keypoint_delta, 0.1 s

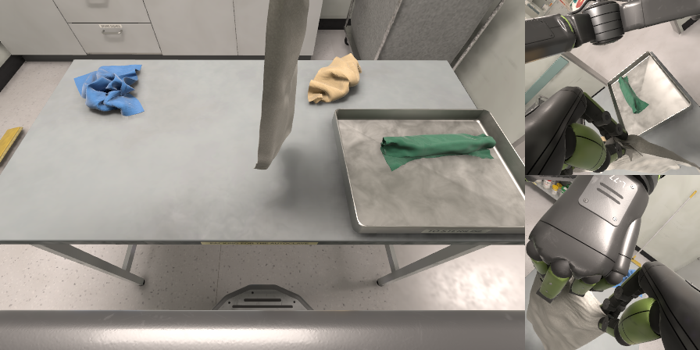R 36 83 379, -4 100 -7, -100 -4 -1, 0, tips 16 34 125, 25 48 125, 7 49 126, -10 43 56, -22 42 51. L 32 88 294, 3 100 7, -100 4 -6, 0, tips 14 -34 125, 25 -47 125, 7 -49 126, -10 -43 56, -22 -41 51. Base. Head 0 58. Camera 1326, 0 85 53, 100 0 0

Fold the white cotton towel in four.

R501500500500499499500499499t503532486i494487494m497486492r500500500l501499500 L501500499499500501499500501t505468486i494512495m497514491r500500500l501500500 B506543499
